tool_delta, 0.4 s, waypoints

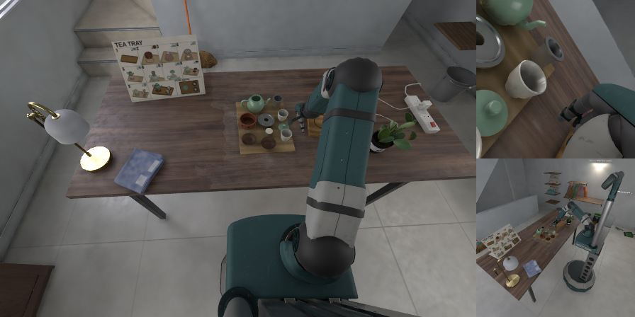R 307 778 666, 22 97 2, -7 0 100, 71, tips 15 -12 123, 16 104 124, 6 44 75. Base. Head 0 60. Camera 848, 0 87 50, 100 0 0

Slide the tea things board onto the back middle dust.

R531505553500502499501t500500500i501502500m500500500 B500500500
